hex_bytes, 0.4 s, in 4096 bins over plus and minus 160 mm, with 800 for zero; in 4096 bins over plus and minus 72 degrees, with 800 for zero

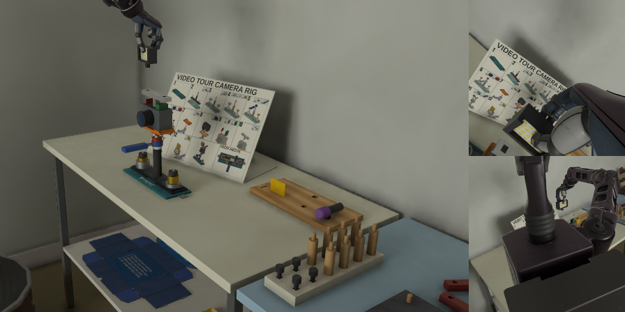R -243 234 1539, 1 100 0, 79 -1 61, 16, tips 14 25 104, 20 53 105, 6 53 105, -9 36 47, -18 36 43. Base. Camera 636, 1 34 94, 100 -3 0

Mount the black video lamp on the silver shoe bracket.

7FC803857800800800FD6800800800800800800800800800800800800800800800800800800
